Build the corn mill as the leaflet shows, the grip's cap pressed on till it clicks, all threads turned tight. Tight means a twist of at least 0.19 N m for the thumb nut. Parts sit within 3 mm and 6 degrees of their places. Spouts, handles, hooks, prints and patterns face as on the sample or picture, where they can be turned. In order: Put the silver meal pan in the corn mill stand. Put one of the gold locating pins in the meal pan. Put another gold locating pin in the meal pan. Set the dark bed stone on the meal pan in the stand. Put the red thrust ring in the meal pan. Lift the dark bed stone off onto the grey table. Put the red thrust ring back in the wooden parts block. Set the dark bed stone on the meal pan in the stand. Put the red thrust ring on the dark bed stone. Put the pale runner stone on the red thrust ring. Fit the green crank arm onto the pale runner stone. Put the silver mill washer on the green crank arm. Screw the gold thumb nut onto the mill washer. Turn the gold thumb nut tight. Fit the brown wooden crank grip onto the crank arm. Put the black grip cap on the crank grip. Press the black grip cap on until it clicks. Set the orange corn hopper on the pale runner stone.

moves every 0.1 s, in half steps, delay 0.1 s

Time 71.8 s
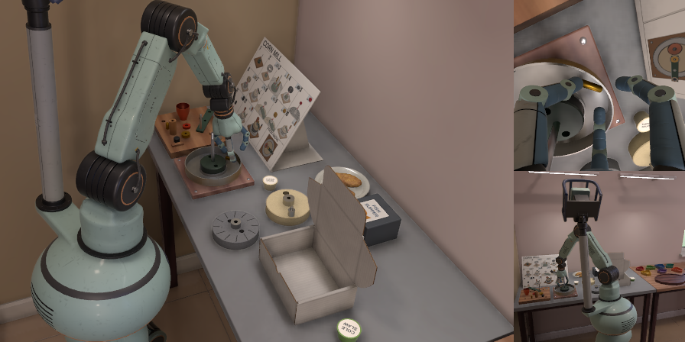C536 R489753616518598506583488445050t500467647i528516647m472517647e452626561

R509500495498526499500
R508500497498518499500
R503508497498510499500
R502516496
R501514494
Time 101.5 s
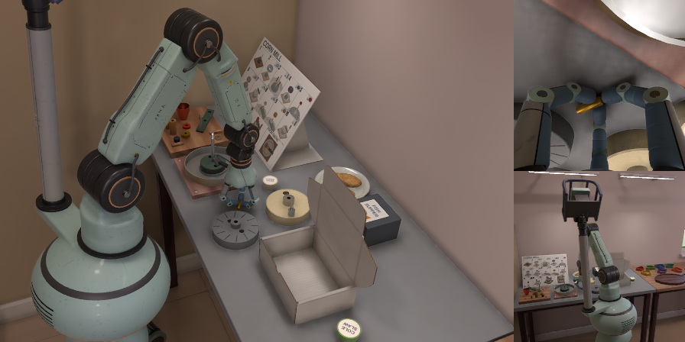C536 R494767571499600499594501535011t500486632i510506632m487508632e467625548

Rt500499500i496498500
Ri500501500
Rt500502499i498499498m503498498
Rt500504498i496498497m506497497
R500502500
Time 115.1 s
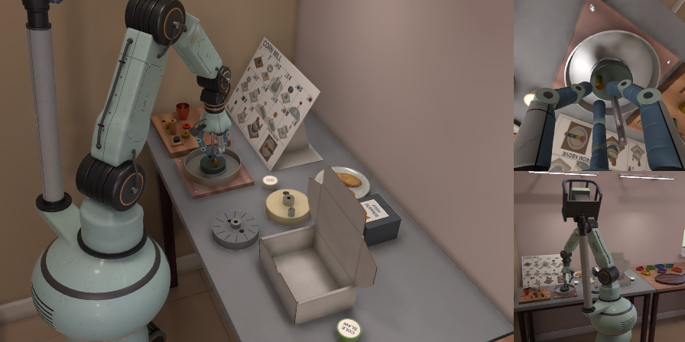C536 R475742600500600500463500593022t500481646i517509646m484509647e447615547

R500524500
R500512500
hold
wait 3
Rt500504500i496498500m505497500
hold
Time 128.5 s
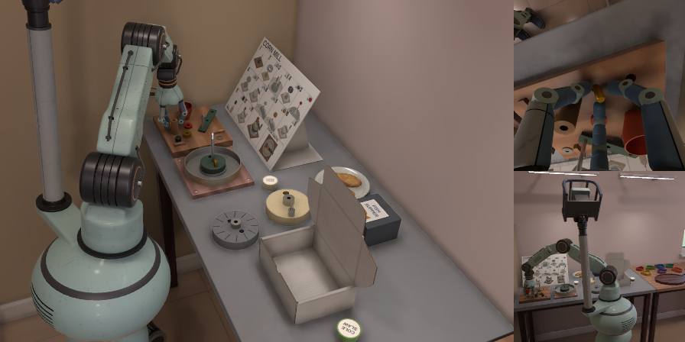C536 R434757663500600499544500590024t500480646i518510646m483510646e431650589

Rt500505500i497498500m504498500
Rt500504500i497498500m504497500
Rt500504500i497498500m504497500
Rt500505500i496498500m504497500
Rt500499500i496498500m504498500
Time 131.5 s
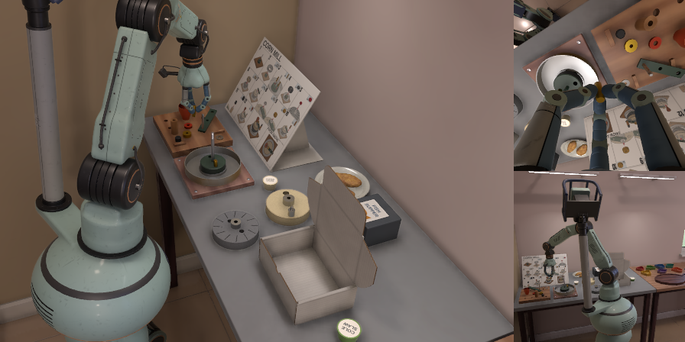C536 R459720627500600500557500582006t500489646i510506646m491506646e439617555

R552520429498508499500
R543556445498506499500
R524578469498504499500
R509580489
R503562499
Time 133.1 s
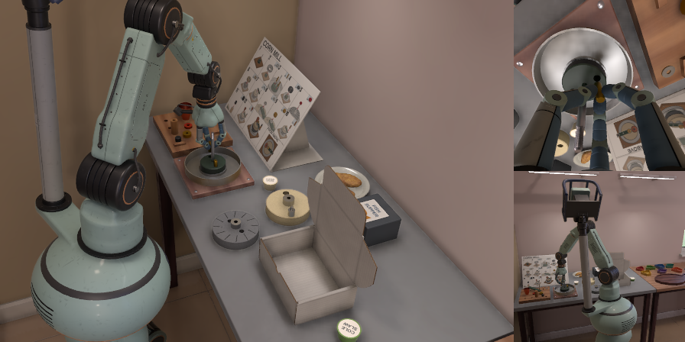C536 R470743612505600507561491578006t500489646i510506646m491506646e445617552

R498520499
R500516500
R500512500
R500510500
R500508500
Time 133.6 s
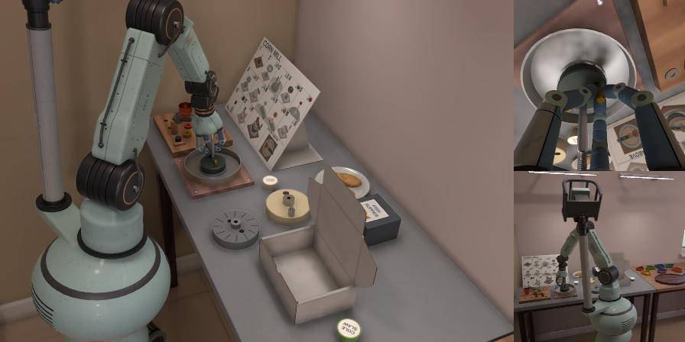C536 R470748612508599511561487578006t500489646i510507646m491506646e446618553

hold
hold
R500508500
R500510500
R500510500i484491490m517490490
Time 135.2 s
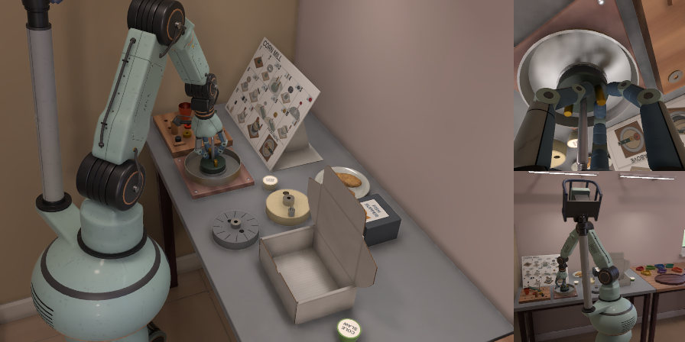C536 R470750612508599511561487578021t500481646i516510646m484510646e446619555

R502494501497500501500
R502486501494500504500
R500476500488500508500
R501468503487500510500
R501474503488500508500
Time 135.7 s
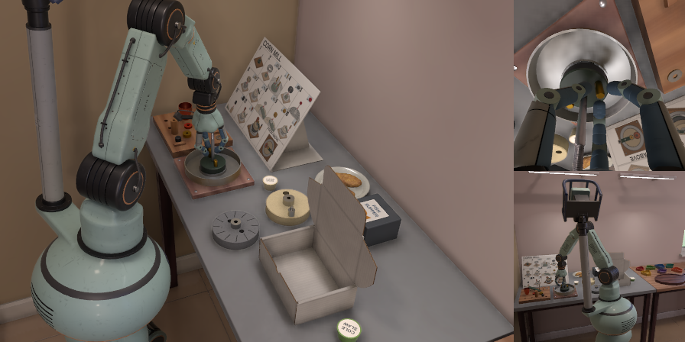C536 R470746612504600505562494579023t500481647i517510647m483510647e446619554

R500482500491500507500
hold
R500498500
R500500500
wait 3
R500502500
hold
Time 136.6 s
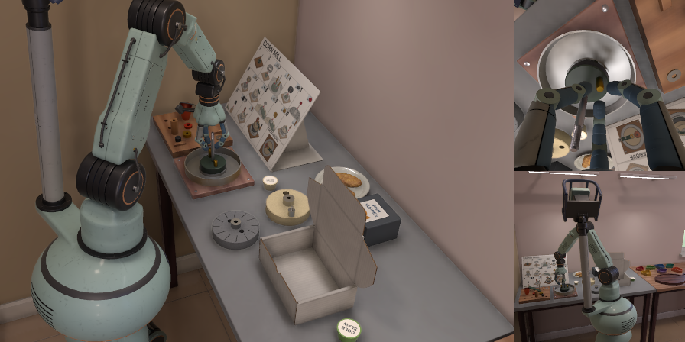C536 R470742612500600500562500579023t500481647i517510647m483510647e446619554

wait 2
Rt500506500i495497500m504497500
hold
Rt500506500i495497500m504497500
Rt500506500i495497500m505498500
Rt500506500i495497500m505498500
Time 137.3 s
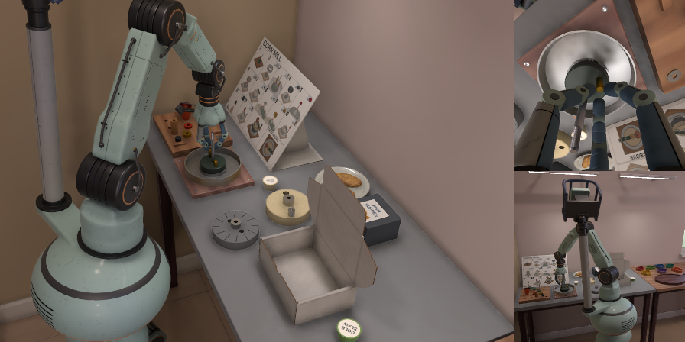C536 R470743612500600500562500579013t500487647i513507647m487507647e447619554

Rt500506500i495497500m505498500
Rt500506500i494497500m505497500
Ri495497500m505497500
R500504500t500503499i497498498m502499499
R500508500t500505497i494496496m505496497
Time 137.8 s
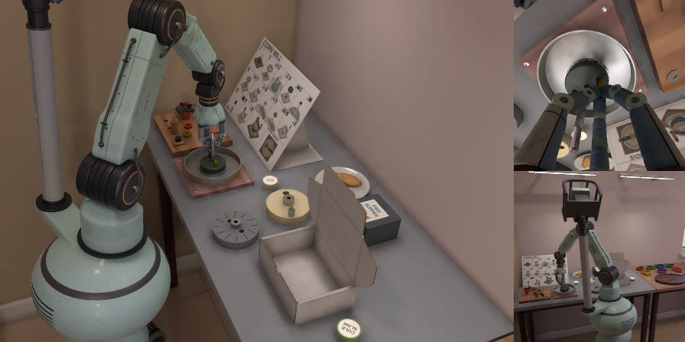C536 R470743612500600500562500579000t500493648i507505648m492505648e447619554

R500512500m505497497
R501514498t500506497i492495496m506496497
R501516498t500510495i489493494m510494494
R501520498i488492493m511493493
R500524500t500511495i487492493m512493493
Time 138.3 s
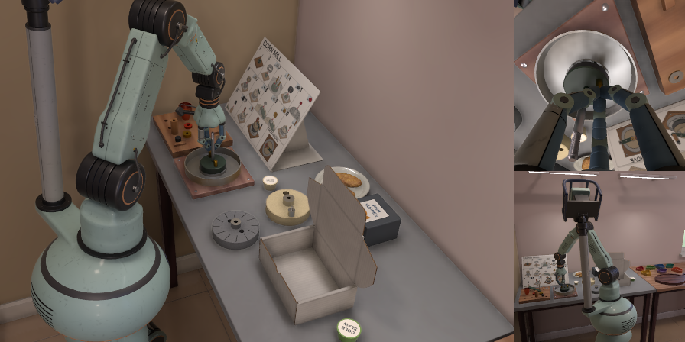C536 R470744612500600500562500579000t500494647i506505647m493505647e447620555

R500524500t500512494i486491492m512492492
R501520498i485490491m514491492
R501516498t500513493i484489490m515491491
Rt500514493i483489489m516490490
Rt500515492i482488488m517489489
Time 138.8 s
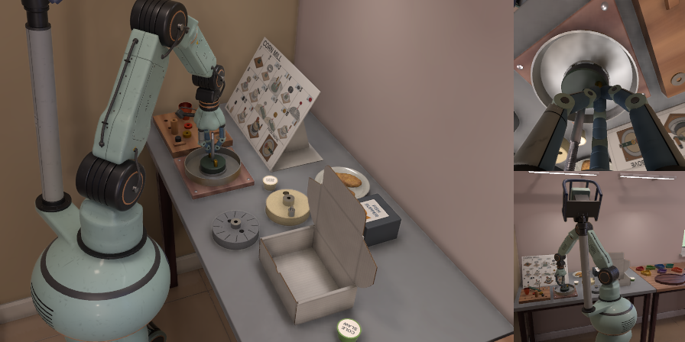C536 R470746612500600500562500579000t500496647i506505647m494505647e448621557

Ri481488487m518489488
R501510498t500512493i484489489m515490490
R501500498t500502496i494495494m505496494
R501490498t500489499i507502498m494503498
R501480498t500486500i511505500m489505500
R500480500
R500490500
hold
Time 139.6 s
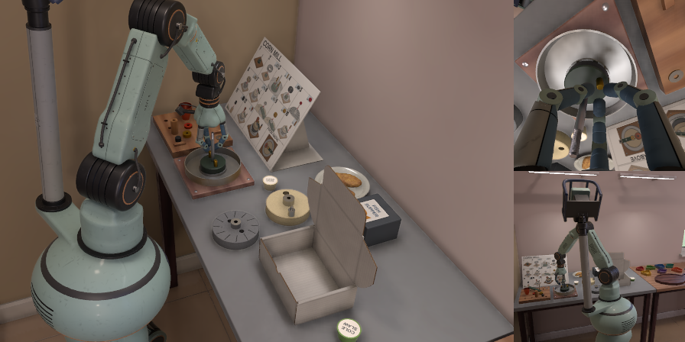C536 R470743612500600500562500579018t500482647i514508646m485508646e447619555

hold
hold
R500488500t500491500i508504500m493504500
R500472500
R500446500
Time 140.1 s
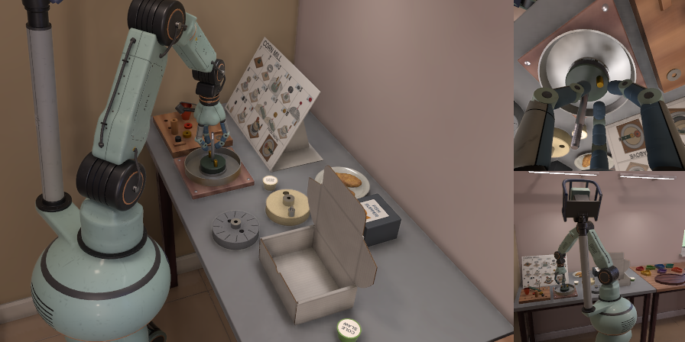C536 R470740612500600500562500579034t500474647i522512647m479512647e446618553

R500422500m497502500
R500406496500498500500
R503404484498492499500
R513428454497476501500
R523464425497460501500
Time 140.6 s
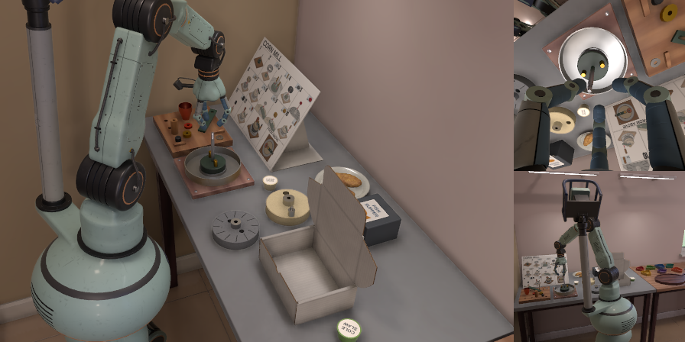C536 R471719609500600500557500582040t500472647i525514647m476514647e441612543

R527504412500452500500
R528532405498450499500
R527544407498450499500
R526546409498450499500
R527546407499450497500
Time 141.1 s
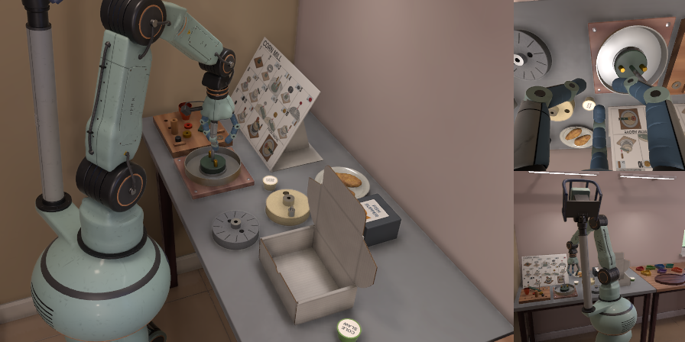C536 R478723584500600500515500599040t500472647i525514647m476514647e439607529

R527546407499450497500
R526546409498450499500
R527548407496448498500
R528548405496450498500
R527546407498450499500
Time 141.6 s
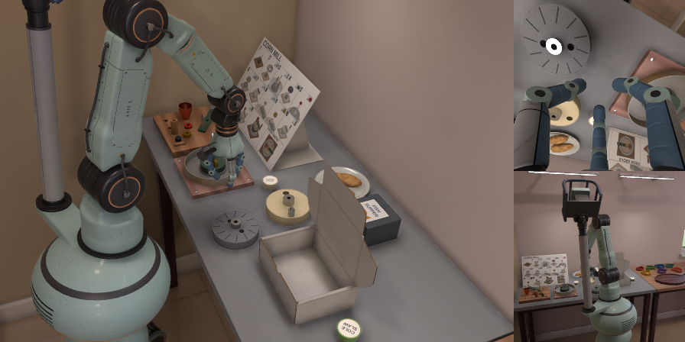C536 R486737556500600500464500593040t500472647i525514647m476514647e442607525

R526542413498454499500
R524538423497458497500
R517528446497470497500
R510518467498482499500
R504508485
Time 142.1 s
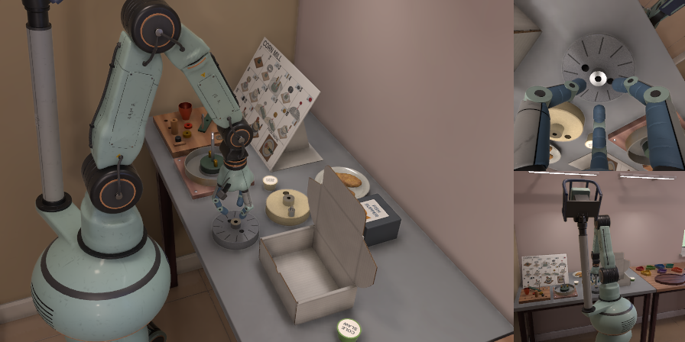C536 R491746539501600500437501577040t500472647i525514647m476514647e448608524

R502502496498498499500
hold
hold
R501512503502500501500
R500526504501498503500
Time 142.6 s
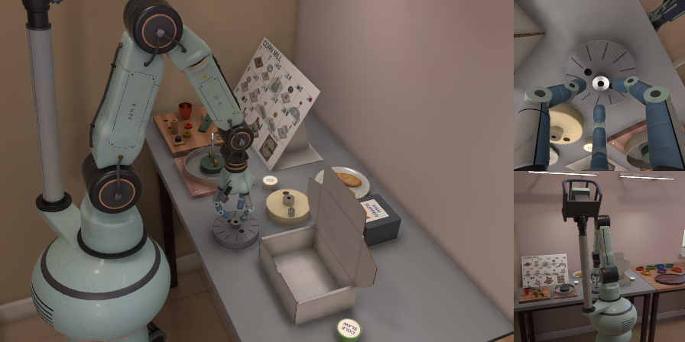C536 R491747538501600499435501576040t500472647i525514647m476514647e449609524

R499534502
R499536502502500501500
R499532502
R500522500
R500510500
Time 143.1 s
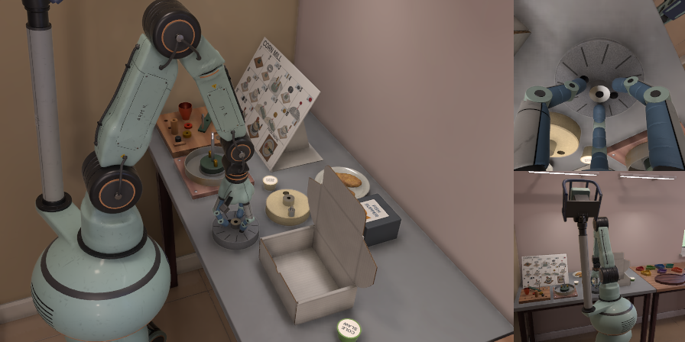C536 R491755539500600500435499576040t500472647i525514647m476514647e458612527

hold
R500500500
hold
Rt500506500i494497500m505497500
hold
Rt500506500
Rt500506500i494497500m505497500
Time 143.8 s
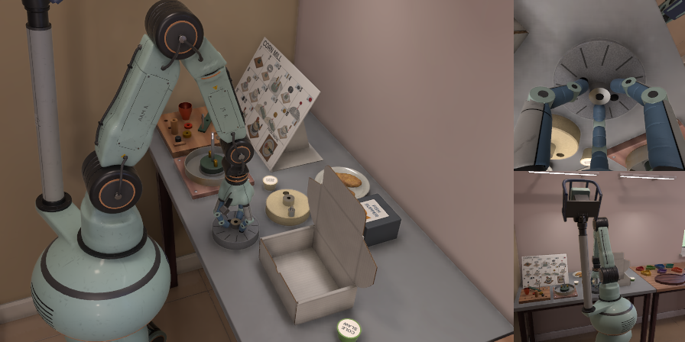C536 R491756539500600500435499576031t500477647i520511647m479512647e459613528

Rt500506500i494497500m505497500
Rt500501500m505497500
Rt500500499i499499499m505497500
Rt500514494i484490491m514492492
Rt500526486i470483479m527485480
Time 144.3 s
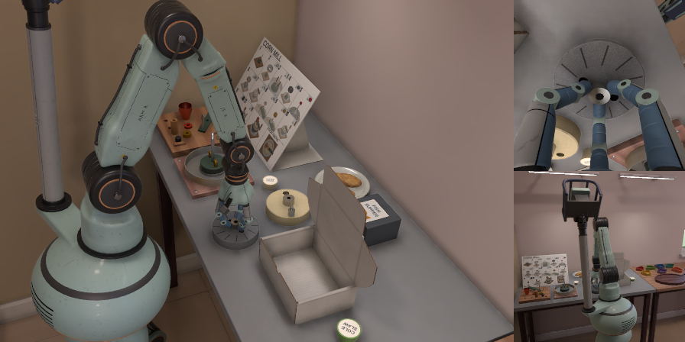C536 R491756539500600500435499576024t500479647i518510648m483509648e459613528

Rt500533479i461478467m535480469
Rt500532480
Rm534481471
Rt500530481i462478468
hold
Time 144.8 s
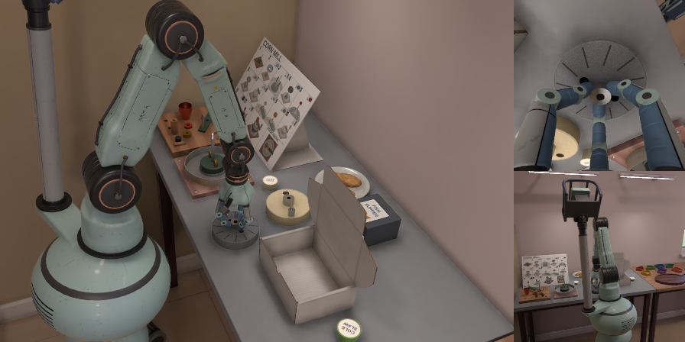C536 R491756539499600500435499576019t500483646i516510647m486508646e459613528

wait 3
R500498500500500500500
hold
Rt500526485i467479474m531484477
hold
hold
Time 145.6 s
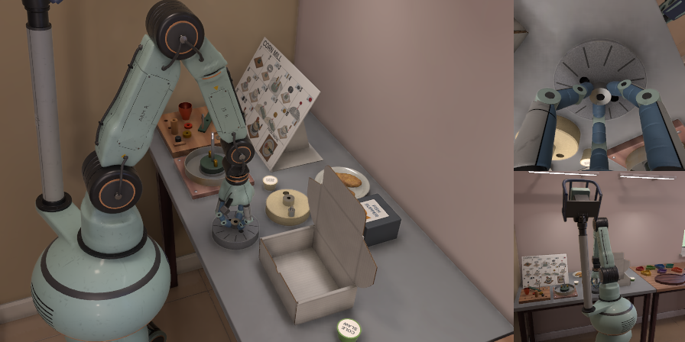C536 R491756539499600500435499576020t500483646i516510647m485508646e459613528

R498488499
R498478499
R500472500t500529482i463477469m534483472
R500472500t500530481i462477467m535482470
R500474500
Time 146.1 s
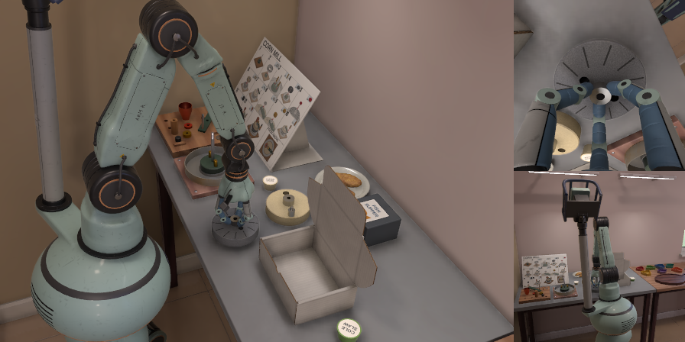C536 R491753539499600500435499576019t500483646i517510647m486508646e456612527

Rm535482471
hold
hold
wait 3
R500496500
hold
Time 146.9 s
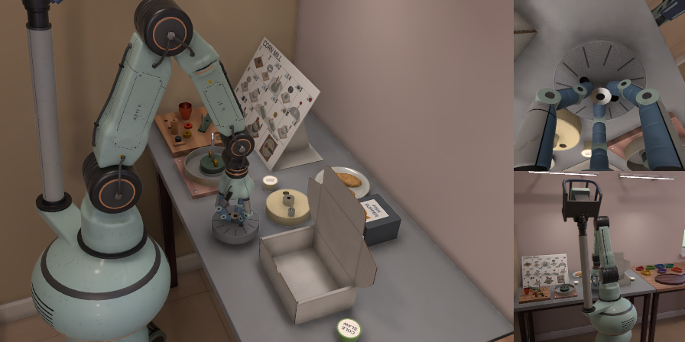C536 R491751539499600500435499576019t500483646i517510647m486508646e454611526

hold
hold
R498482499
R499466502
R495444511500502500500
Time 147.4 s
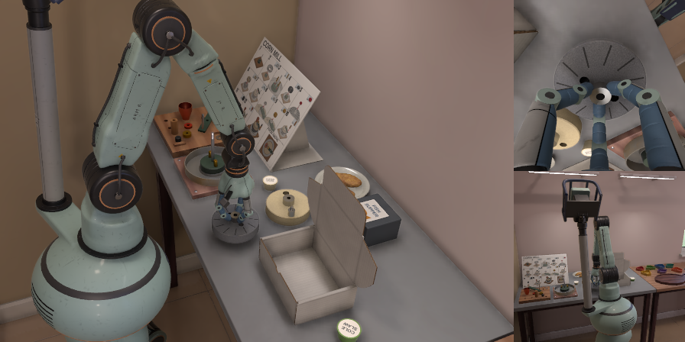C536 R491748539499600500435499576019t500483646i517510647m486508646e451609525

R491428527500504500500
R483426554499506502500
R478432576499508502500t501529482i463476467m535483470
R477436588500510500500
R477436590502510501500
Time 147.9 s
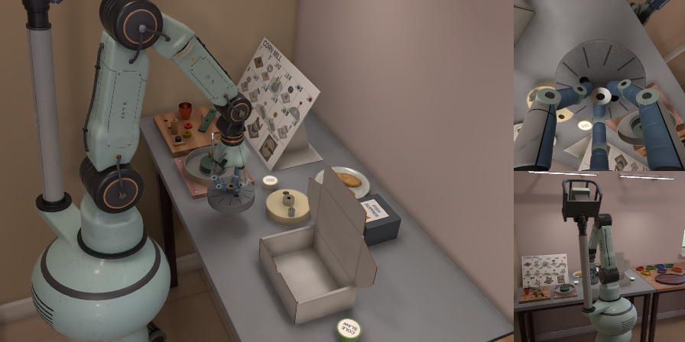C536 R487732552499600499439500579019t500483646i517509647m486508646e439606521

R475438589501510503500
R476440587501510503500
R477440588502510501500
R477440588502510501500
R475440589501510503500
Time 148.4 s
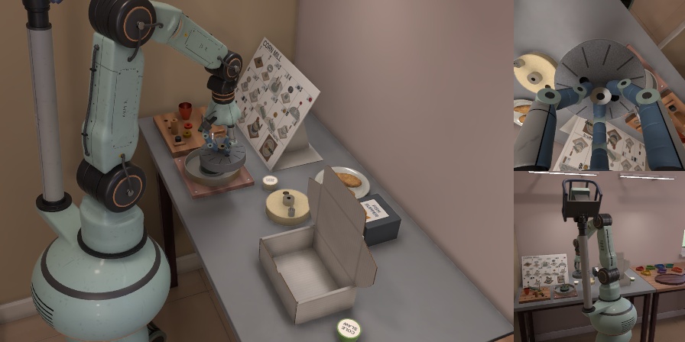C536 R481717576499600499447500585019t500483646i517509647m486508645e435605522

R475440589501510503500t501529482i462477467m534483472
R476444592501510503500
R477456590502510501500
R480496572502508501500
R486532553
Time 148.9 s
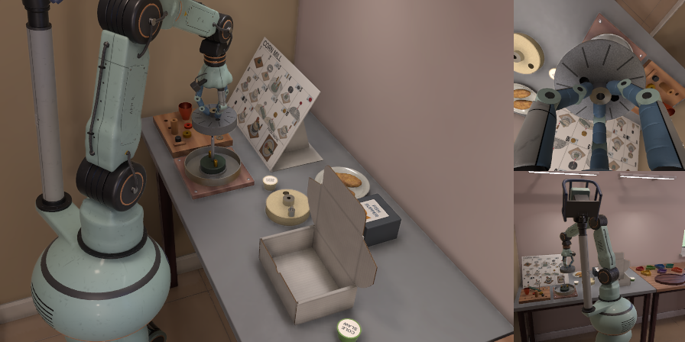C536 R474704601498600499455500589019t500483646i517509647m486508646e437607530

R494540528502502501500
R498530510502502501500
R498514499
hold
hold
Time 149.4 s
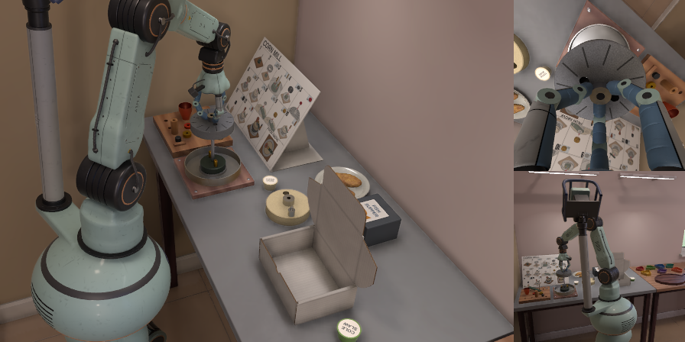C536 R473713606498600499457500590019t500483646i517509647m486508646e440610538

hold
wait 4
R501504498499502502500t501529482
R501514498497504501500t501529482
R501516498497502501500t501529482i461477466
R500514500t501529483m534484473
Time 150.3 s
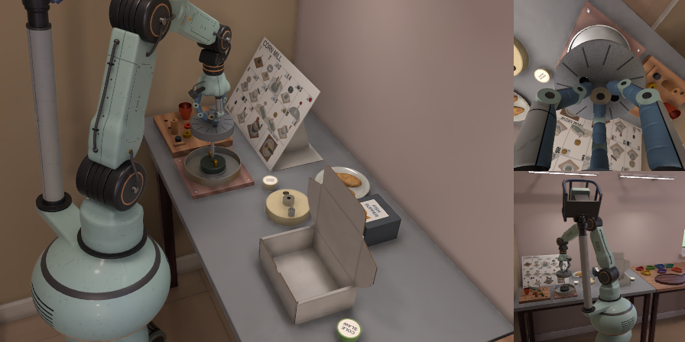C536 R473715606497600498458500591019t500483646i517509647m486508646e441610539

R501520498t501529483
R501532498t501529483
R500542500t501529482
R500550500t501529482
R500556500t501529482
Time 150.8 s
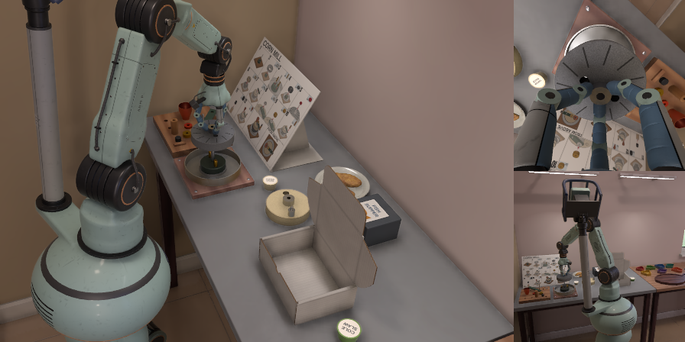C536 R473724606497600498458500591019t500483646i517509647m486508646e443612543

R500552500t501529482
R501540498t502529482
R499530497t502529482i461477466
R500524500t502528483m533483473
R500524500t502528483
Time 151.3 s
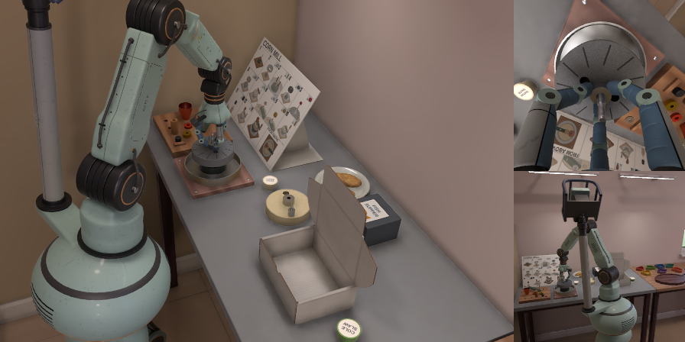C536 R473738606497600498458501591019t500483646i517510647m486509646e447617550

R500518500t502528483
R499512497t502528483
Rt502528483
R501496498t502528483m533484474
Rt502528483
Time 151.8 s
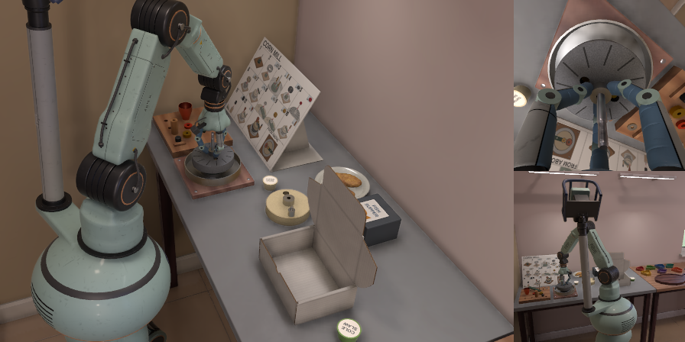C536 R473744606497600498458501591019t500483646i517510647m486508646e448619553

Rt502528483
R501502498t501522488i469481477m527487482
Rt500508496i488493494m510495495
Rt500499500i501500500m499500500
Rt500497500i502501500m498501500
Rt500495500i504502500m496502500
Rt500491500i506503499m492504500
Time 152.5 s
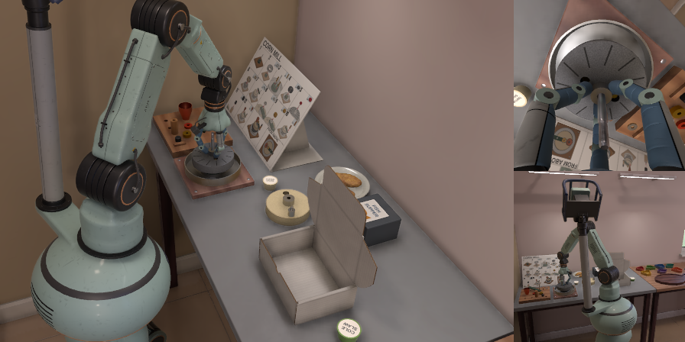C536 R473744606497600498458500591025t500481646i519512647m484510646e449619553

Rt500493500i506503499
Ri505502499m494503500
R499498502i501500500m495503501
R499486502
R500470500t500502500i497498500m502499500
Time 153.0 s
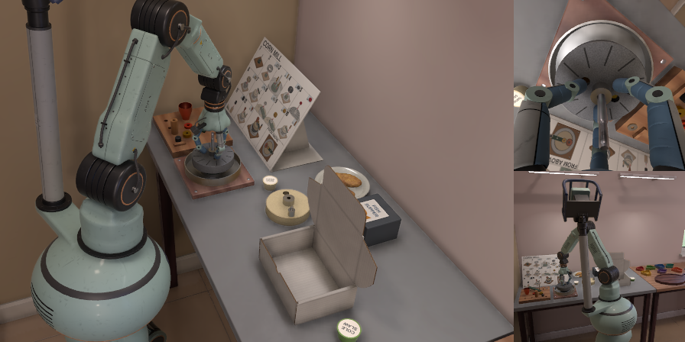C536 R473743606497600498458501591040t500473646i525514646m475514646e448618552

R500446500t500506498i493496497m508495497
R498422499t500501499i498499499m502499499
R494406508t500498501i502501501m498501501
R490406524
R476434555i502501501m498501501
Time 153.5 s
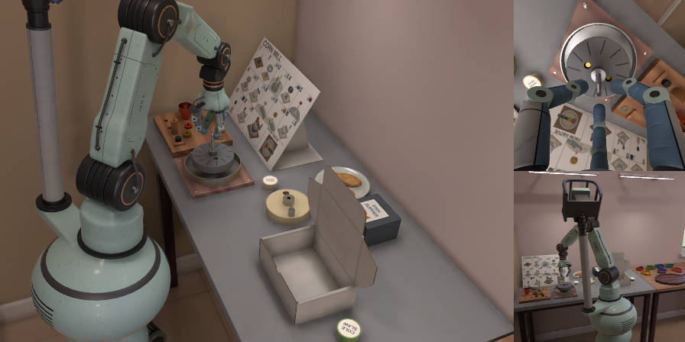C536 R472722608497600498458500591037t500474646i523513646m477513646e443612543

R464474585
R460508598501500498500
R460524598
R458532597503498499500
R457534599
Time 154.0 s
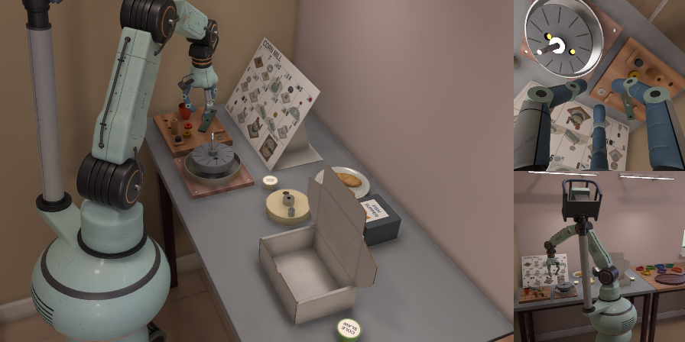C536 R463721631498600498458501591038t500473647i523513646m477513646e442618555

R460534598
R460536598503498499500
R461544592
R465556581
R475572563503500499500
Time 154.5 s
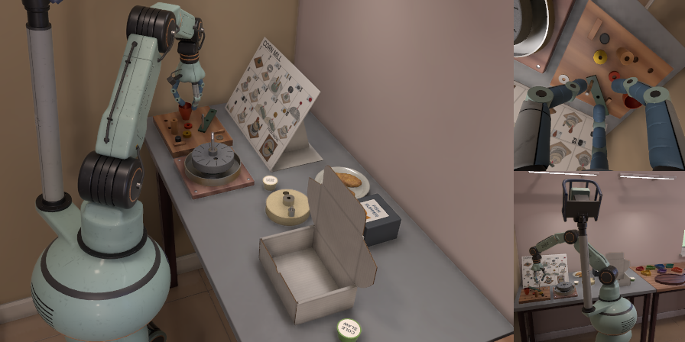C536 R451734658499600498456501590038t500473647i523513646m477513646e439638580

R484578541
R494562519
R498540506
R500520500
hold
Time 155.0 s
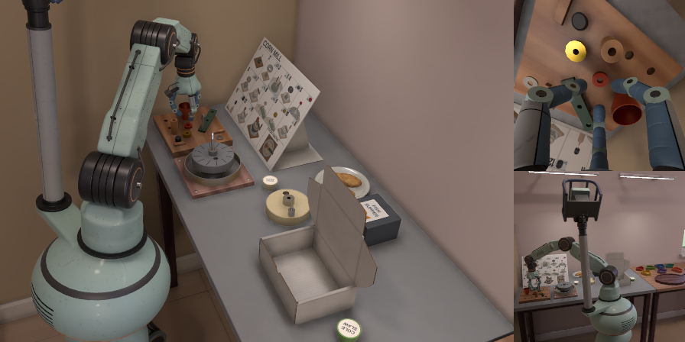C536 R449748664500600499456500590038t500473647i523513646m477513646e438648587

hold
hold
R499512502
R499526502
R499536502
R499538502
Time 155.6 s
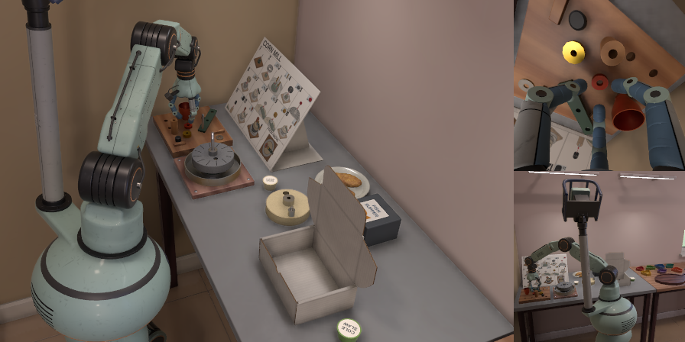C536 R448752664500600499456500590038t500473647i523513646m477513646e438650588

R500534500
R500524500
R500512500
hold
hold
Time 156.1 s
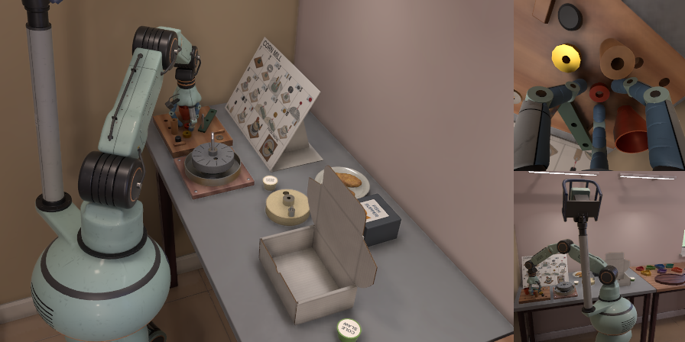C536 R448758664500600499456500590038t500473647i523513646m477513646e439653589

Rt500505500i496498500m504498500
hold
Rt500505500i496498500m504498500
Rt500505500i496498500m504498500
Rt500505500i496498500m504498500
Rt500505500i496498500m504498500
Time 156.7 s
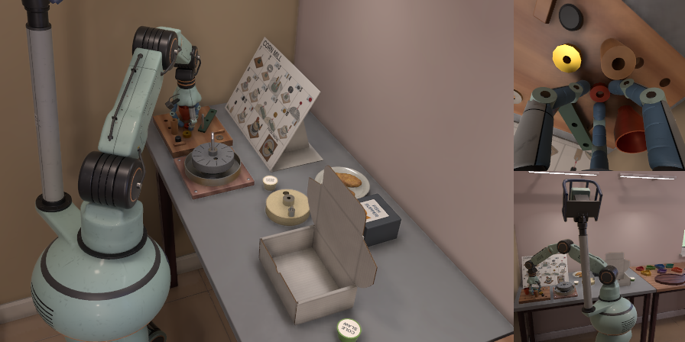C536 R449758664500600499456501590028t500478647i519511646m481511646e439653589

Rt500506500i498499500m502499500
Rt500503498i497498498m503498498
Rt500506497i492495496m508495496
Rt500508496i488493494m512493494
Ri489494495m511493495
hold
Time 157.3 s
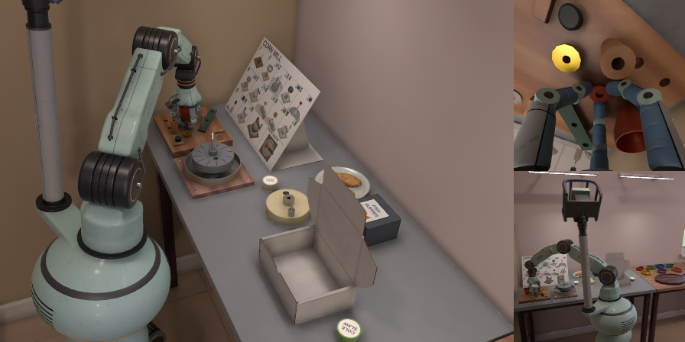C536 R448758664500600499456501590022t500481646i516509646m483510646e439653589

Rt500508496m510494495
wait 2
R500490500
R500472500
R500444500
R502422494
